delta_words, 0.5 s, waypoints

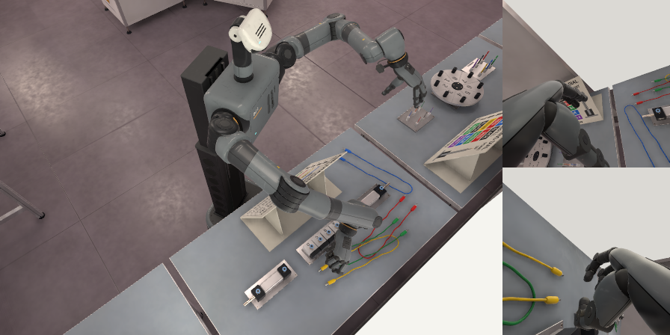R 235 1237 366, -55 82 -18, 0 -21 -98, 15, tips 17 25 108, 26 68 109, 6 44 75, -13 41 67. L 509 911 868, 0 100 0, -88 0 47, 96, tips 17 13 122, 29 -106 123, 6 -107 125, -18 -107 121. Base. Camera 1314, -3 84 54, 100 4 0

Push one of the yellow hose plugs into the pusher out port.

R left 11 down 28 near 2 tipaway 1 cw 3 tipleft 2t500500500i500500500m500500499r500500500 L left 1 B500500499
